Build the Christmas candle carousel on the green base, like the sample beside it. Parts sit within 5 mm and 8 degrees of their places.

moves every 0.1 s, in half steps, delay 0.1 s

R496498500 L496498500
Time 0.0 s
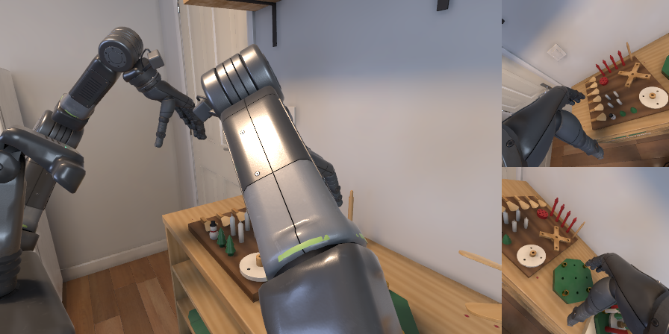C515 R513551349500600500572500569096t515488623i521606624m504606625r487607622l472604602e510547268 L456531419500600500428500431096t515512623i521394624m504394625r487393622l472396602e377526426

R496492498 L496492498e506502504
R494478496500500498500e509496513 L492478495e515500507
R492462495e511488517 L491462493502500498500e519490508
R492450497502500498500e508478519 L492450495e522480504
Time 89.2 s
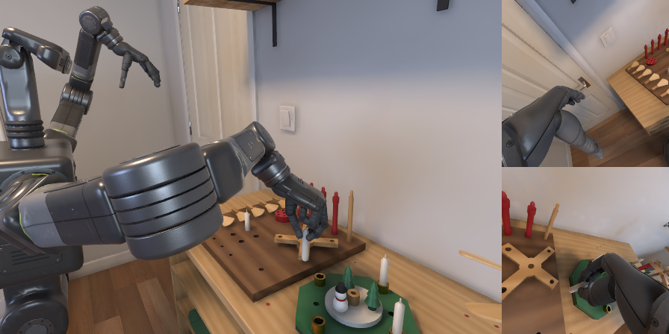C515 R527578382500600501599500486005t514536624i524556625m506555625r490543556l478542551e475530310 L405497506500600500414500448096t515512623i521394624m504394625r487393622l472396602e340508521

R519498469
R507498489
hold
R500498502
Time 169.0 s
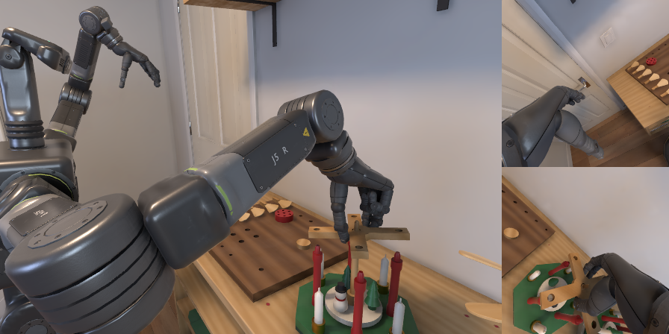C515 R542563359506599489585501553047t515515624i523578625m506575625r490542556l478542551e466536298 L405497506500600500414500448096t515512623i521394624m504394625r487393622l472396602e339507520

R502504498508498505500
R500504498508498505500
R500504500508498505500
R500506500508498505500
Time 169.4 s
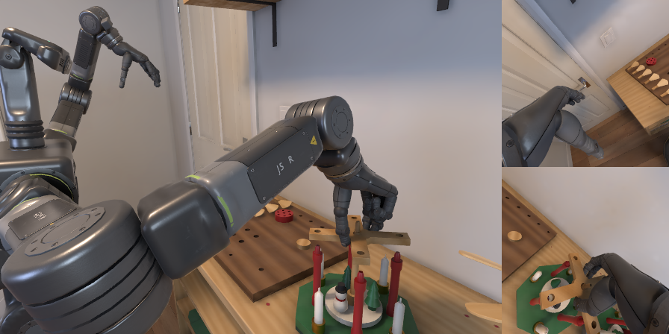C515 R542565359502600496584500555047t515515624i523578625m506575625r490542556l478542551e466537297 L405497506500600500414500448096t515512623i521394624m504394625r487393622l472396602e339507520

R500512500
R500520500502500502500
R500524500502500502500
R498524502
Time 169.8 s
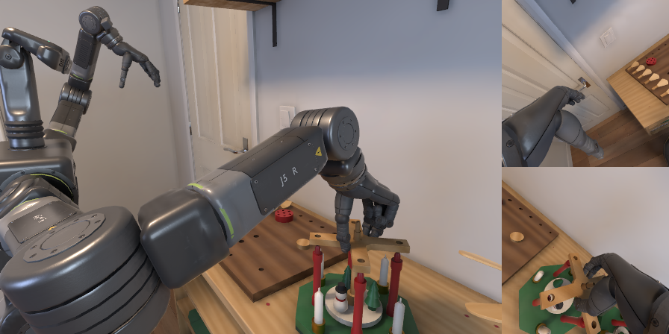C515 R543568359500600498583501555047t515515624i523578625m506575625r490542556l478542551e466538297 L405497506500600500414500448096t515512623i521394624m504394625r487393622l472396602e339507520

R498522502
R500518502
R500510500
hold
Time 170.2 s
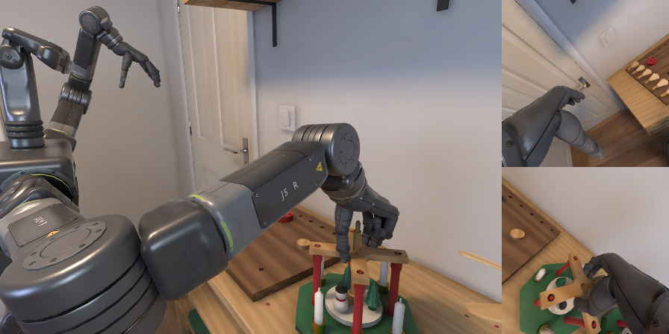C515 R543573359500600499583501555047t515515624i523578625m506575625r490542556l478542551e465539296 L405497506500600500414500448096t515512623i521394624m504394625r487393622l472396602e339507520

hold
Rt502515498i500494500r500501500
Rt501511499i500495500m499494499
Rt500504500i500498500m500498500r500500499
Rt500499500i500501500m500501500r500499500
R500498502t500499500m500501500
Rt500499500i500502500m500502500
Rt500498500i500503500m500502500
R498496500t500495500i500506500m500508500r500500501l500499501
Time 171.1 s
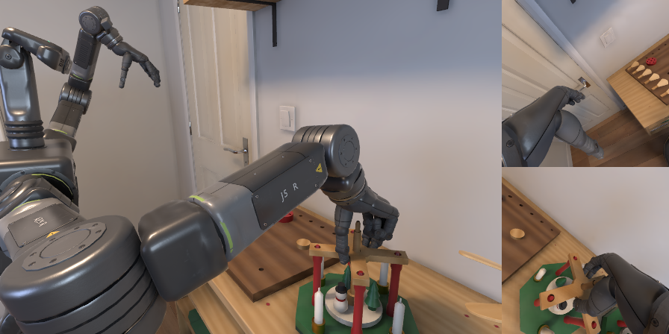C515 R543573359500600499583501555051t515513624i523580625m507577625r490542556l478542551e465540296 L405497506500600500414500448096t515512623i521394624m504394625r487393622l472396602e339507520

R498486500t500490500i500511500m500513500r500498503
R498472502i500509500r500499506l501498505
R500448502i500505500r500499504l501499504
R500428502r500500503l501498504
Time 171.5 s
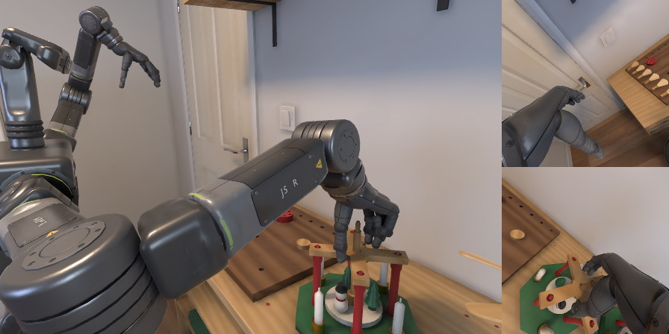C515 R542570359500600499583501555070t515505625i523590625m507589626r490540559l478540553e465539296 L405497506500600500414500448096t515512623i521394624m504394625r487393622l472396602e339507520

R500420502r500500502l500500504
R498428506r500500502e509468517
R494442520r500500502
R491458539r500500502l501500502
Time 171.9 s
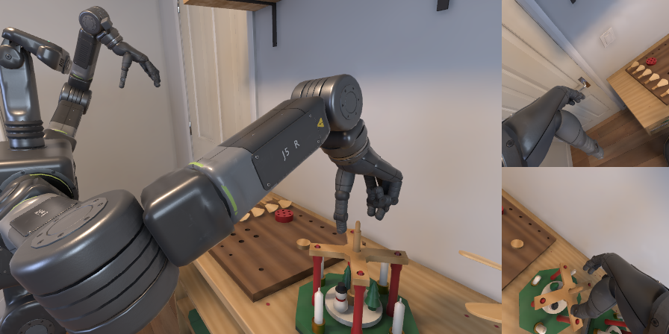C515 R542554360500600499583501555074t515502624i523591625m507590625r490540563l478539558e468532300 L405497506500600500414500448096t515512623i521394624m504394625r487393622l472396602e339507520

R484482569r500500502
R478500594r500500502
R477520606500502500500
R477532606500506500500e524474544
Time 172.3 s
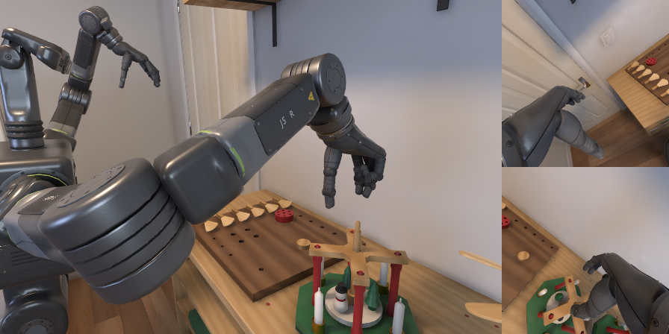C515 R540551372500600499583501555074t515502624i523591625m507590625r490540565l479539560e471529305 L405497506500600500414500448096t515512623i521394624m504394625r487393622l472396602e339507520

R477544602500510500500
R478548598500514498500
R476556598500516500500
R478556598502516500500
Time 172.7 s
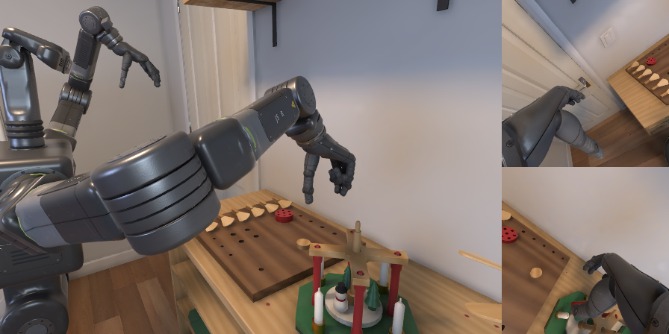C515 R535560394500600498587501549074t515502624i523591625m507590625r490540566l479539560e476525314 L405497506500600500414500448096t515512623i521394624m504394625r487393622l472396602e339507520

R478558598502518500500e528484575
R478558596502518498500
R476556594500518498500
R476554594502518500500
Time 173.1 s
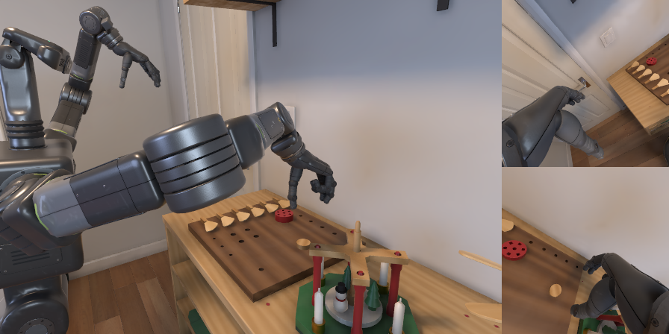C515 R531573416500600499593500537074t515502624i523591625m507590625r490540566l479539560e484522335 L405497506500600500414500448096t515512623i521394624m504394625r487393622l472396602e339507520

R478554596502518500500
R478550596502516498500e513506607
R476548598500514498500e507510611
R476544596500512500500e499512608
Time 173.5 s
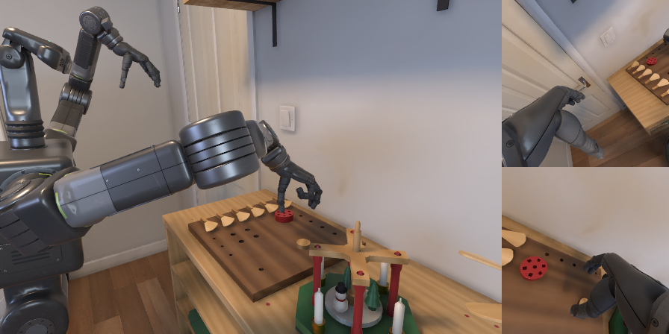C515 R527584435500600499596500527074t515502624i523591625m507590625r490540566l479539560e487523351 L405497506500600500414500448096t515512623i521394624m504394625r487393622l472396602e339507520

R475540588502510500500
R478534576
R486522553
R491514531
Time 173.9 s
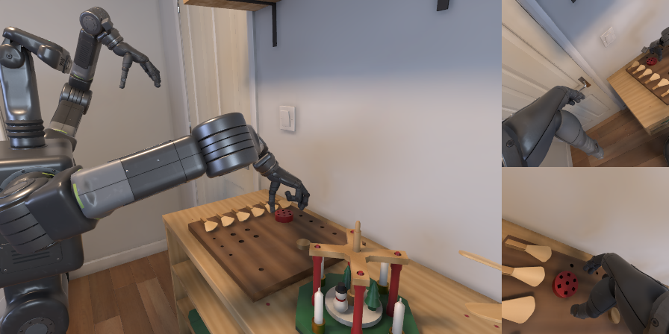C515 R522593455500600499598500520074t515502624i523591625m507590625r490540566l479539560e486528374 L405498507500600500414500448096t515512623i521394624m504394625r487393622l472396602e339507520

R497506512
hold
hold
hold
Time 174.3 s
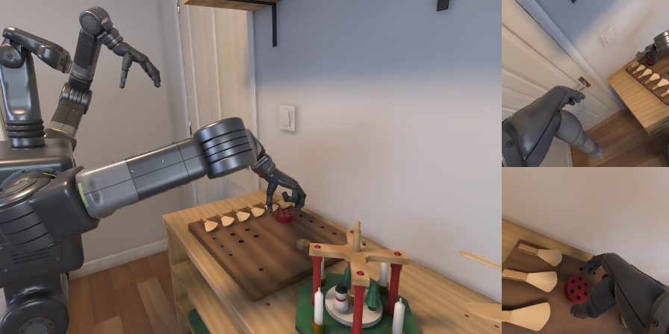C515 R521595458500600500598500520074t515502624i523591625m507590625r490540566l479539560e486529376 L405497506500600500414500448096t515512623i521394624m504394625r487393622l472396602e339507520

hold
hold
R501498494
R501496492
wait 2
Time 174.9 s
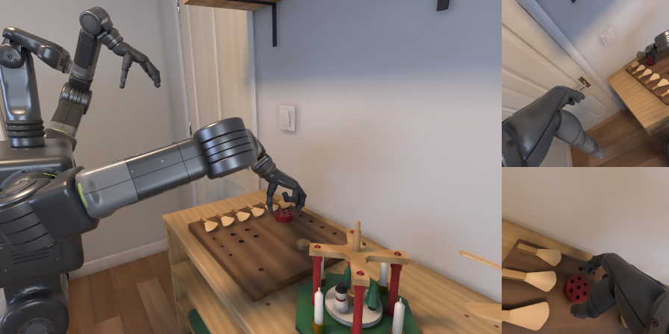C515 R521595458500600500598500520074t515502624i523591625m507590625r490540566l479539560e486529375 L405497507500600500414500448096t515512623i521394624m504394625r487393622l472396602e339507520

hold
R498510500t500503500i500498500m500497500
R496520500500502500500t500505500i500495500m500495500
R496528498
R498524498t500505500i500495500m500495500
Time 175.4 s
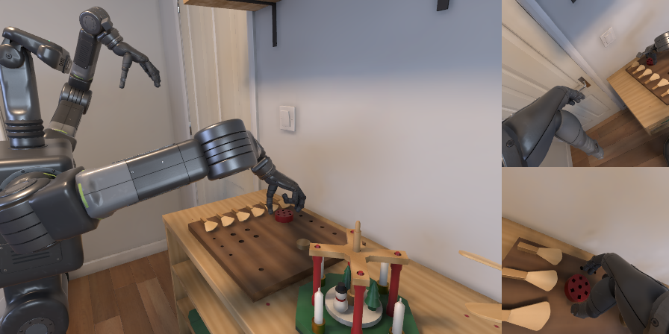C515 R521597458500600500598500519067t515506624i523588625m507587625r490540566l479539560e486531376 L405497507500600500414500448096t515512623i521394624m504394625r487393622l472396602e339507520

R498514498t500504500i500495500m500495500
Rt500504500i501495500m500495500
Rt500504500i501495500m500495500
Rt500504500i500495500m500495500
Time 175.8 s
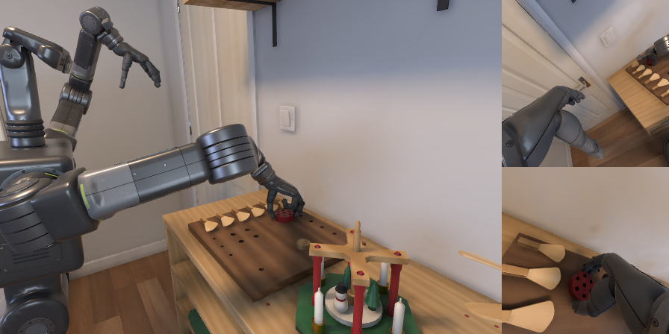C515 R521600458500600500598500519056t515510624i524582625m507581626r490540566l479539560e486532376 L405497507500600500414500448096t515512623i521394624m504394625r487393622l472396602e339507520

Rt500499500i500495500m500498500
Rt500501500i500499500
Rt501508500i500498500m500497499r500500499l500500499
Rt501516498i499495499m499493498r500500497l500500497
R500496496t501519498i499492499m499491498
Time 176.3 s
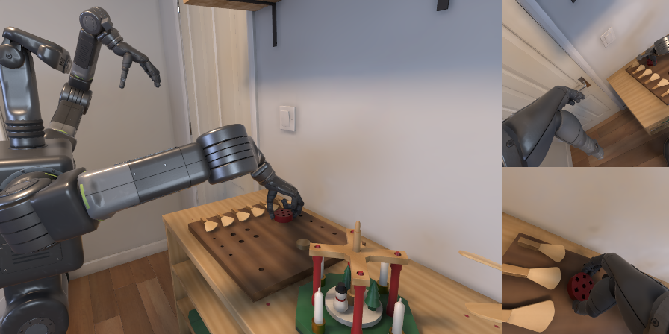C515 R521600458500600500598500519054t515510624i524579626m507579626r490540566l479539560e486532376 L405497507500600500414500448096t515512623i521394624m504394625r487393622l472396602e339507520

R500486496r500500497l501500497e498490498
R500472496t501518498i499490499m500490498r500500497l501501497e497482494
R503452486e499472484
R507438468r500500497l500500498e499466464
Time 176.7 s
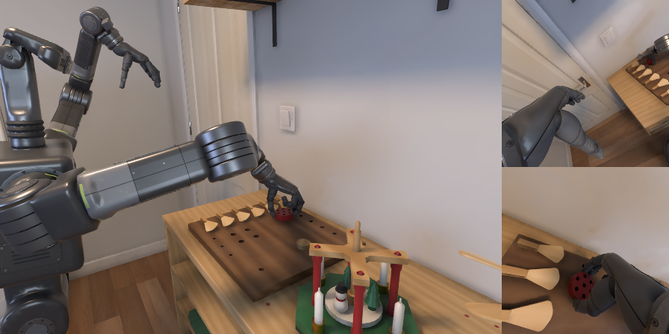C515 R521597458500600500598500519051t515512624i524579625m506578625r490540561l479540556e486528375 L405497507500600500414500448096t515512623i521394624m504394625r487393622l472396602e339507520

R513432441500502500500r500501497l500500498e503466440
R521430419500506500500e502464428
R524436406500510502500t500519497r500501498l500501498e501470420
R524444402500514502500e497476415
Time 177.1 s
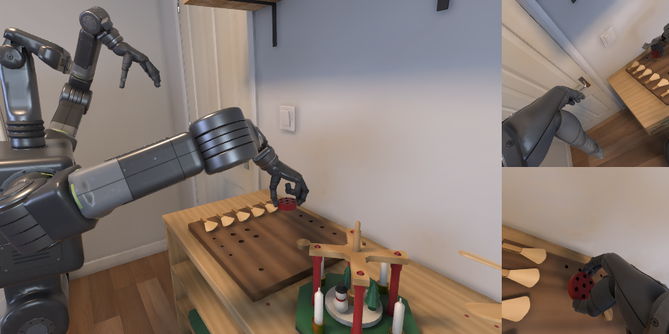C515 R524583445500600500599500516051t515512624i524578625m506578625r490541558l479540553e486521361 L405497506500600500414500448096t515512623i521394624m504394625r487393622l472396602e339507520

R524448400500516500500e495482419
R527450398500518500500r500501498l500501499e490482423
R525452398498518500500e488488425
R527450396498520500500e484488426
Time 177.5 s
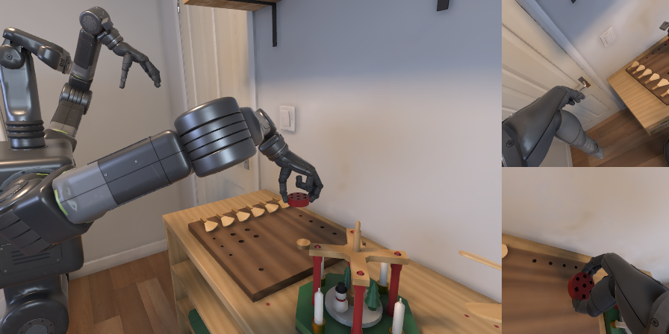C515 R529574427500600500600500507051t514512624i524579625m506578625r490541557l478541552e485519348 L405498507500600500414500448096t515512623i521394624m504394625r487393622l472396602e339507520

R525454398500520500500e482490430
R525456398500520500500
R523456396498520500500
R523458394498520500500
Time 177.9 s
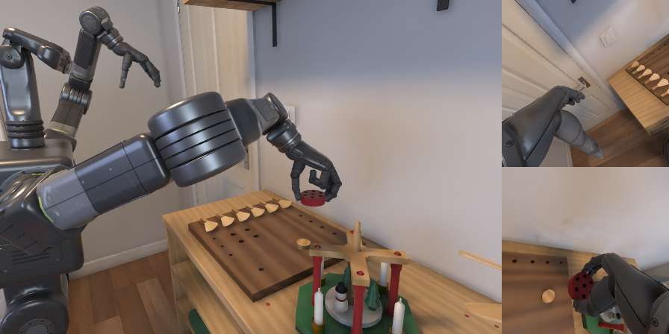C515 R534565406500600500600500492051t514512624i524579625m506578625r490542556l478542551e481517333 L405497506500600500414500448096t515512623i521394624m504394625r487393622l472396602e339507520

R521458395500520500500
R521460395500518500500e475504442
R519460393500516500500e473504444
R517464393498514500500
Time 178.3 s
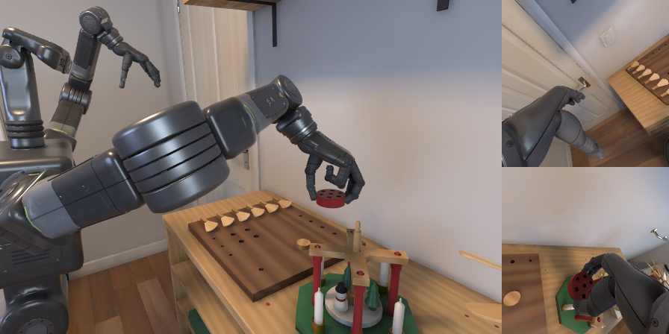C515 R539556381500600500597500477051t514512624i524579625m506578625r490542556l478542551e475519317 L405497506500600500414500448096t515512623i521394624m504394625r487393622l472396602e339507520

R512470403498512500500
R509476416500508500500
R505486440500504500500
R501494464
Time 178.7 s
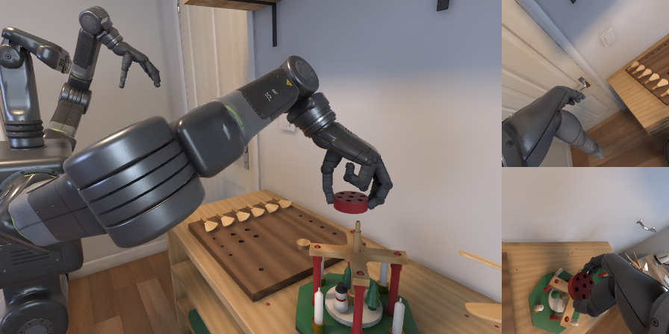C515 R541551364500600500596500470051t514512624i524579625m506578625r490542556l478542551e472522309 L405497506500600500414500448096t515512623i521394624m504394625r487393622l472396602e339507520

R499498486
R498500496498500500500
hold
hold
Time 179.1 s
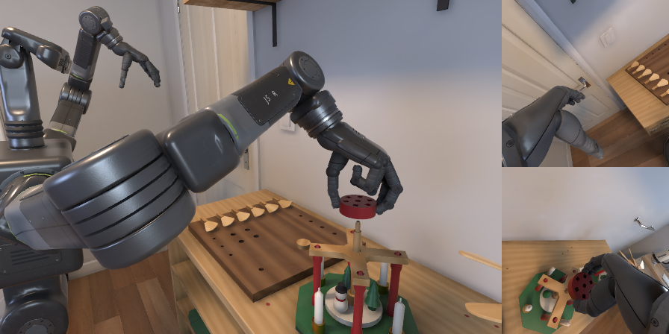C515 R541550358500600500595500470051t514512624i524579625m506578625r490542556l478542551e470524306 L405497506500600500414500448096t515512623i521394624m504394625r487393622l472396602e339507520

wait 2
R498498502
R498496504
hold
R500498502
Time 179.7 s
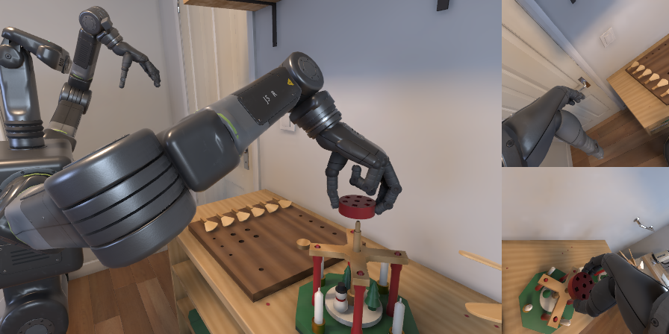C515 R541550359500600499595500470051t514512624i524579625m506578625r490542556l478542551e470523307 L405497506500600500414500448096t515512623i521394624m504394625r487393622l472396602e339507520

hold
hold
R502504498502500500500
R504510498504498500500
R504512498
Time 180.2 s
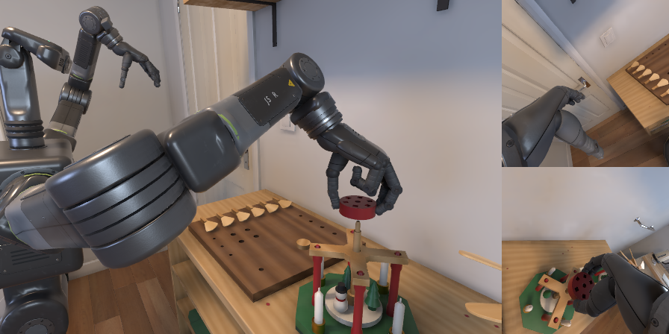C515 R542551359500600500595500470051t514512624i524579625m506578625r490542556l478542551e470524307 L405497506500600500414500448096t515512623i521394624m504394625r487393622l472396602e339507520

R504512500
R502512500
R500512500
R498512500
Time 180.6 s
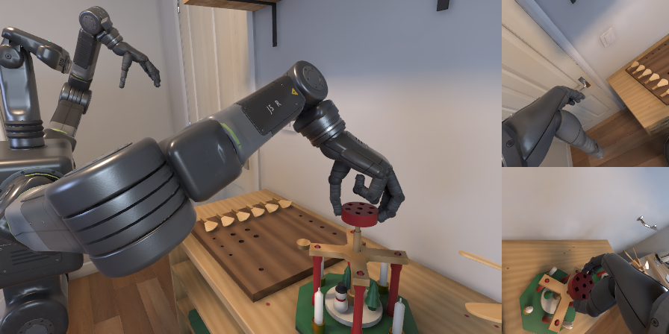C515 R542554359500600501596501471051t514512624i524579625m506578625r490542556l478542551e470525306 L405497506500600500414500448096t515512623i521394624m504394625r487393622l472396602e339507520

R498512500
hold
hold
R500506500
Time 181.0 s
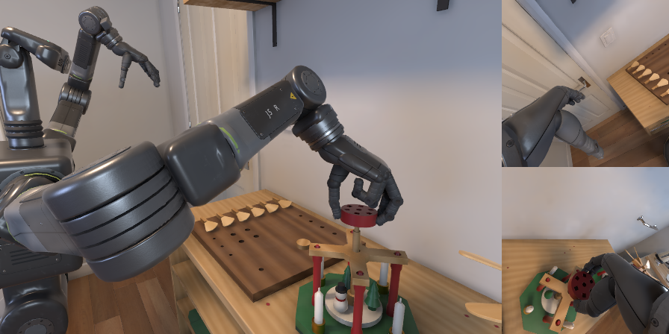C515 R542555359500600501596500471051t514513624i524579625m506578625r490542556l478542551e470526305 L405497506500600500414500448096t515512623i521394624m504394625r487393622l472396602e339507520

hold
R500504500
R500498500
R500492500
R500486500e498486504
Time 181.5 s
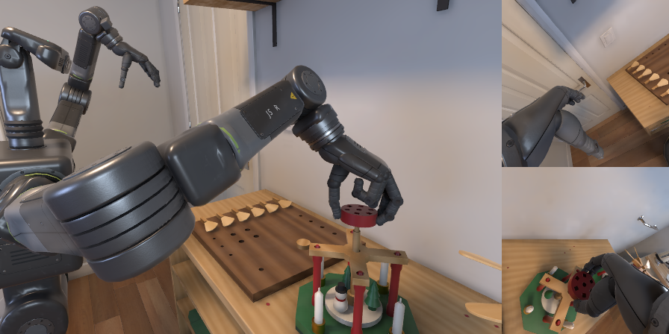C515 R542555359500600501596500471051t514513624i524579625m506578625r490542556l478542551e470526305 L405497506500600500414500448096t515512623i521394624m504394625r487393622l472396602e339507520

R500480500
R498484500
hold
hold
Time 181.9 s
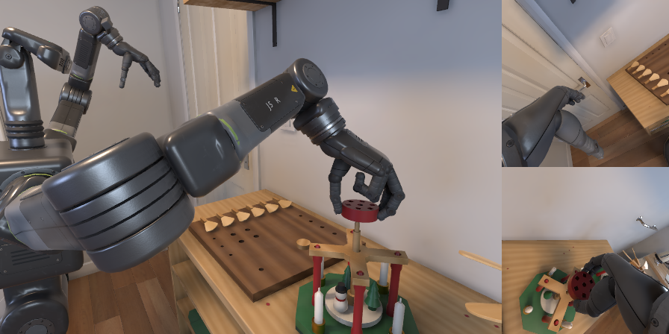C515 R542553359500600501596501471051t514513624i524579625m506578625r490542556l478542551e470524306 L405497506500600500414500448096t515512623i521394624m504394625r487393622l472396602e339507520

hold
R498500500502500500500
R498500500506500499500
R498500498506498497500
R498500498506498495500
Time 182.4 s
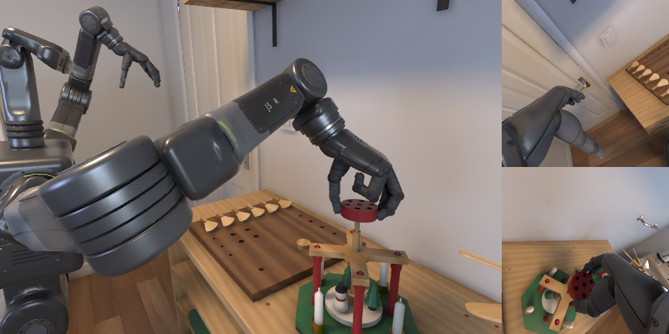C515 R542553359500600503596501471051t514513624i524579625m506578625r490542556l478542551e470525305 L405497506500600500414500448096t515512623i521394624m504394625r487393622l472396602e339507520

R498500498506498495500
R498500498506500495500
R498504498504500496500
R498508500
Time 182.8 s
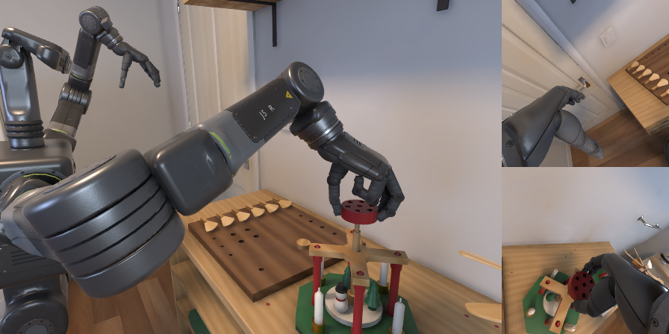C515 R542553358504600508596498472051t514513624i524579625m506578625r490542556l478542551e468527302 L405497506500600500414500448096t515512623i521394624m504394625r487393622l472396602e339507520

hold
hold
hold
R498504500
R500508498
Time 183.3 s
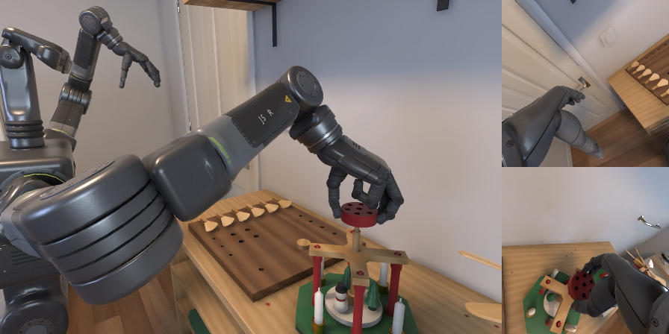C515 R542554358504600508596498472051t514513624i524579625m506578625r490542556l478542551e468528302 L405497506500600500414500448096t515512623i521394624m504394625r487393622l472396602e339507520

R500512498
R500510500
R498506502
hold
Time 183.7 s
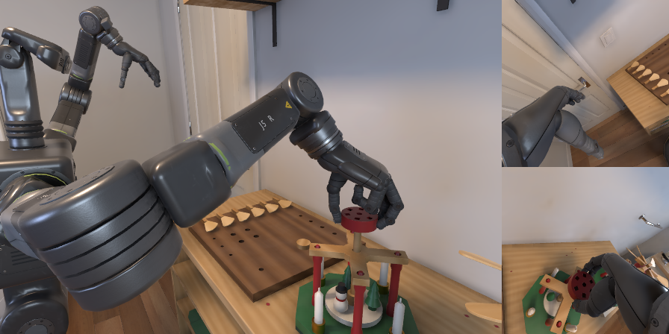C515 R542557358504600508596498472051t514513624i524579625m506578625r490542556l478542551e468529301 L405497506500600500414500448096t515512623i521394624m504394625r487393622l472396602e339507520

Rt503518498r499501500l500500499
R500498500
R500500500t502514499i499493499m500494499
R500510502t500505500i500498500m500498500r501500500l500500501
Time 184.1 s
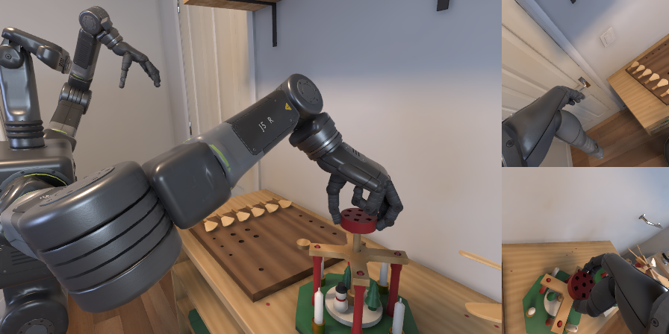C515 R542557358504600508596498472051t515512624i524579625m506577625r490543556l478542551e468529301 L405497506500600500414500448096t515512623i521394624m504394625r487393622l472396602e339507520

R498518502t499500500i500501500m500501500r501499500
R498514502t499499500i500501500m500502500
Rt499499500i500502500m500502500
R500500500t499498500i500502500m500502500
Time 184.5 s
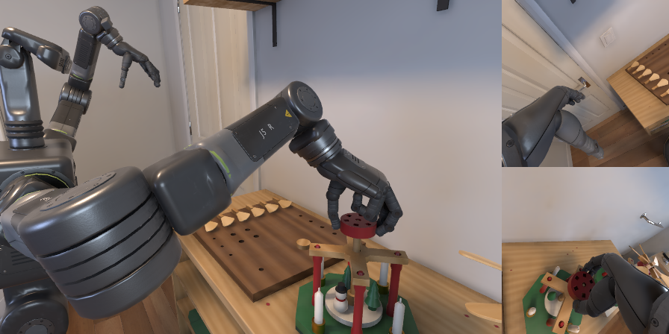C515 R542560358504600508596498472054t515511624i524580625m506579625r491542556l478542552e468530301 L405497506500600500414500448096t515512623i521394624m504394625r487393622l472396602e339507520

Rt500495500i500506500m500507500r500500501l501499501
Rr500498503l500500503
R500496500t501498500r500499506l501498505
R498488500l500499503
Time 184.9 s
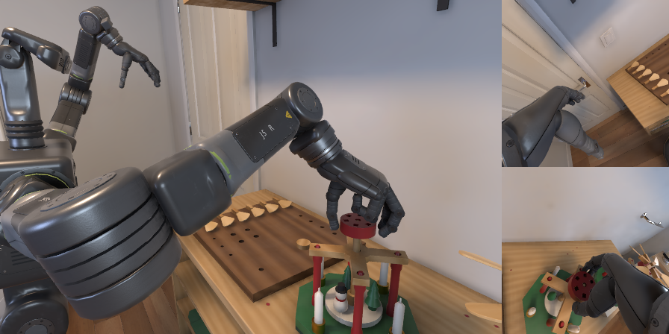C515 R542560358504600508596498472065t514506624i524586626m506586626r491541558l478541553e468530301 L405497506500600500414500448096t515512623i521394624m504394625r487393622l472396602e339507520

R498476502t501501500r499500503l500500502
R498462504r499500502l500500502
R495456508r500500502
R480462524r500500502
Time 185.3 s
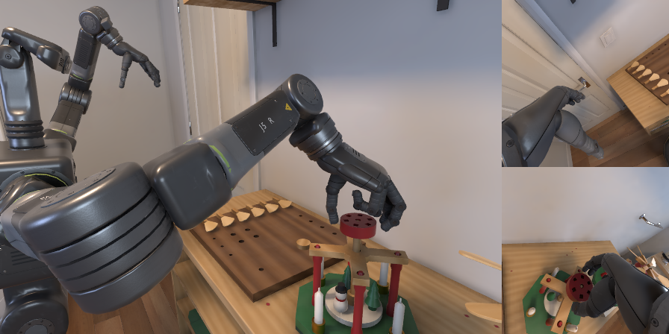C515 R542556358504600508596498472065t515507624i524586625m506586625r490540562l478540557e468529301 L405497506500600500414500448096t515512623i521394624m504394625r487393622l472396602e339507520

R462476543r500500502l501500501e503478512
R446492566500494500500r500500502e505480514
R435506577500488500500l500500501e505478516
R429520584498484500500
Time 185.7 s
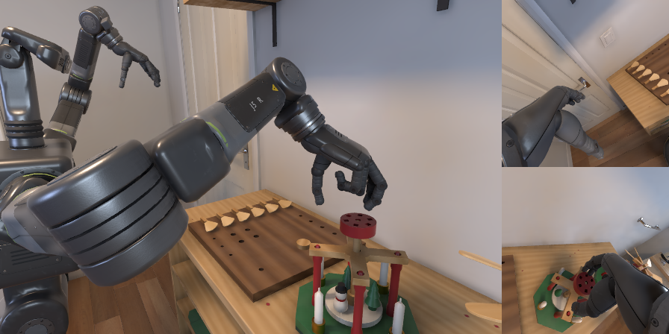C515 R536551366504600508596498473065t515507624i524586625m506587625r490540565l479540558e469525304 L405497506500600500414500448096t515512623i521394624m504394625r487393622l472396602e339507520

R431526585498482500500l500499501
R431536585498478502500
R431538583498476502500
R431540581498474502500e517484536
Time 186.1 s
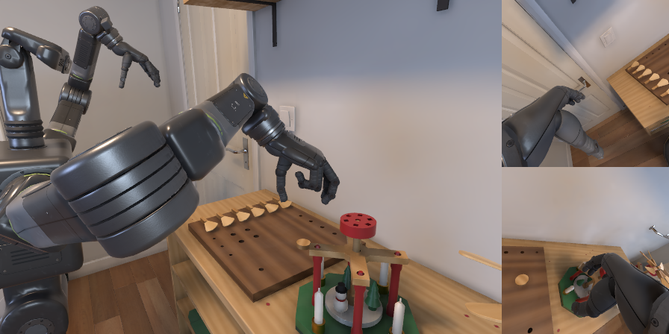C515 R521556384504600507599497486065t515507624i524586625m506587625r490540566l478539559e471522309 L405497506500600500414500448096t515512623i521394624m504394625r487393622l472396602e339507520

R431542581498472502500e517480540
R433544579498472502500e518482546
R433544579498472500500e522486552
R433544579498472500500e523488560
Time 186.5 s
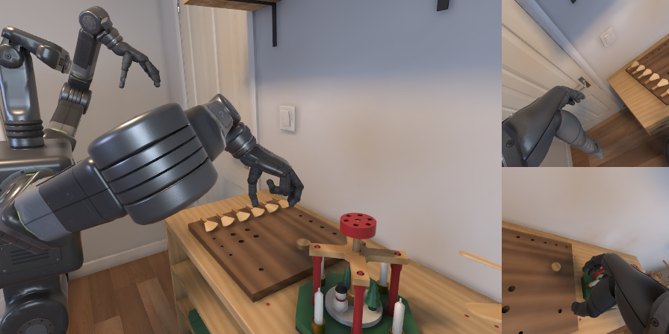C515 R507565400502600505600498505065t515507624i524586625m506587625r490540566l478539560e475518317 L405497506500600500414500448096t515512623i521394624m504394625r487393622l472396602e339507520

R433542577498472502500e523488566
R431544577498472502500e522488572
R431544577498472500500e522492578
R431544577498474500500e519494588
